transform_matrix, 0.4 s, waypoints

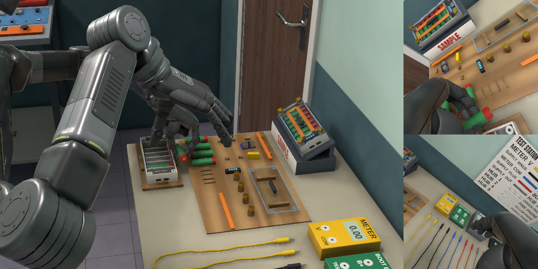R 435 -229 358, 0 0 -100, 100 0 0, 96, tips 15 -12 123, 21 106 124, 4 106 125, -13 107 122, -28 104 102. L 481 182 65, -14 -3 -99, -98 -14 14, 13, tips 15 -34 124, 24 -62 125, 6 -61 125, -10 -43 56, -22 -42 51. Base. Camera 300 -1028 856, 16 84 -52, 98 -19 0
right matrix: -0.001 1.000 0.000 0.435 1.000 0.001 0.001 -0.229 0.001 0.000 -1.000 0.358; gripper: 0.096; thumb: 0.015 -0.012 0.123; index: 0.021 0.106 0.124; middle: 0.004 0.106 0.125; ring: -0.013 0.107 0.122; little: -0.028 0.104 0.102
left matrix: 0.147 -0.980 -0.135 0.481 -0.989 -0.144 -0.029 0.182 0.009 0.138 -0.990 0.065; gripper: 0.013; thumb: 0.015 -0.034 0.124; index: 0.024 -0.062 0.125; middle: 0.006 -0.061 0.125; ring: -0.010 -0.043 0.056; little: -0.022 -0.042 0.051
base: 0.000 0.000 0.000

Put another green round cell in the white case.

right matrix: 0.000 1.000 -0.001 0.435 1.000 0.000 -0.001 -0.229 -0.001 -0.001 -1.000 0.358
left matrix: 0.707 -0.694 -0.137 0.457 -0.707 -0.693 -0.138 0.189 0.001 0.194 -0.981 0.066; gripper: 0.000; thumb: 0.015 -0.040 0.122; index: 0.023 -0.058 0.124; middle: 0.006 -0.057 0.123; ring: -0.010 -0.042 0.056; little: -0.021 -0.041 0.051
